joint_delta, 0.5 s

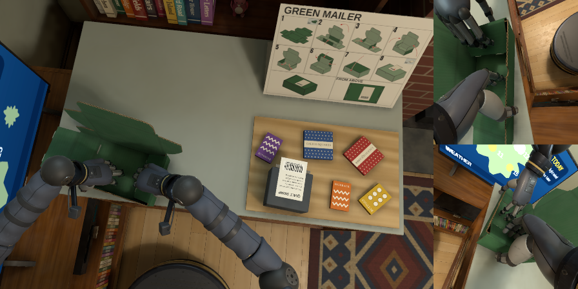R joints 51 13 -56 87 64 -67 -21, 522 75 221, 2 8 -100, 24 97 8, 46, tips 15 16 125, 21 78 125, 4 77 126, -12 78 122, -28 80 109. L joints 46 41 -45 94 63 -93 -29, 512 247 202, -15 41 -90, -37 82 43, 83, tips 20 -16 125, 21 -104 125, 2 -122 118, -12 -107 122, -28 -103 103. Torso joints 652. Base. Camera 431 -125 1214, 24 3 -97, 12 -99 0

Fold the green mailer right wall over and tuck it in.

R452511520484543594417499t500500500i500500500m501500500r500499501l500500500 L507484472466485476493499t499499500i500500500m504500503r500500500 B500500500
